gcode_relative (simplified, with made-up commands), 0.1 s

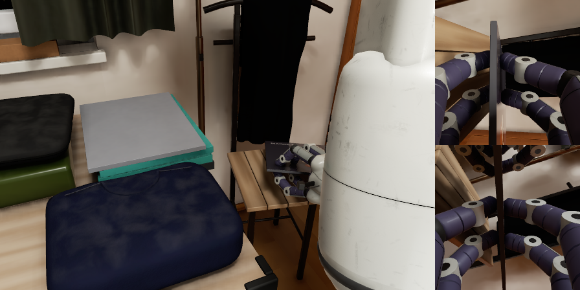R 641 170 579, 31 95 5, 25 -13 96, 4, tips 29 -25 235, 29 4 223, -29 5 223, -29 -25 235. L 605 353 602, 83 51 -21, 28 -7 96, 2, tips 30 -2 226, 29 -30 236, -29 -28 236, -29 0 222. Camera -339 551 1238, 85 2 -52, 3 -100 0

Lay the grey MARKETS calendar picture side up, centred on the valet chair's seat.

T1 G91 G1 X3.9 Y-2.1 Z-10.3 A-0.2 B0.3 C0.2 S0.0
T2 G91 G1 X3.3 Y-1.9 Z-11.1 A-0.3 B0.0 C0.2 S0.4
